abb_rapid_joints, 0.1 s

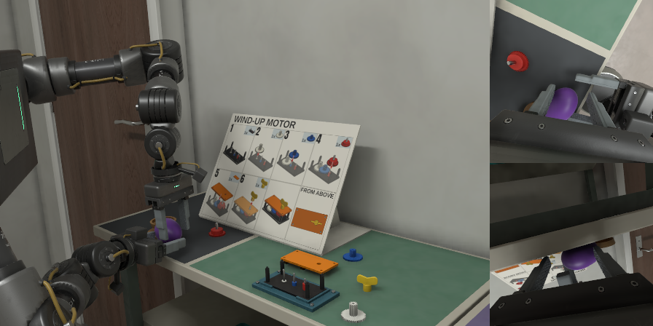R joints 24 25 -89 116 37 -25 20, 409 51 825, 67 72 -15, -73 68 2, 81. L joints 96 6 -111 110 -69 -3 -34, 432 50 848, 3 -1 -100, -73 -68 -2, 61. Torso joints 702. Camera 404 -1105 1271, 17 96 -23, 98 -18 -6
T_ROB_R: MoveAbsJ [23.6,25.2,-89.3,115.8,36.9,-24.8,19.6], vmax, fine, tool0;
T_ROB_R: g_MoveTo 81.1;
T_ROB_L: MoveAbsJ [96.3,5.7,-110.9,110.3,-68.9,-2.9,-33.5], vmax, fine, tool0;
T_ROB_L: g_MoveTo 60.5;
Set_torso [701.7];

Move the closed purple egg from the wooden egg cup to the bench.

T_ROB_R: MoveAbsJ [23.1,24.6,-89.1,116.2,37.6,-25.9,18.0], vmax, fine, tool0;
T_ROB_R: g_MoveTo 92.7;
T_ROB_L: MoveAbsJ [96.3,5.8,-110.6,110.4,-68.9,-2.6,-33.0], vmax, fine, tool0;
T_ROB_L: g_MoveTo 60.0;
